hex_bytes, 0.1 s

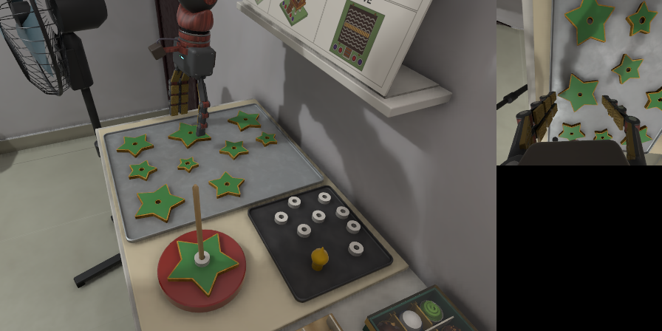R -121 436 665, -12 99 -8, 59 0 -81, 96. Camera 497, 3 65 76, 100 -4 0

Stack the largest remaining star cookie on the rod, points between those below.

8087F5824800800800465
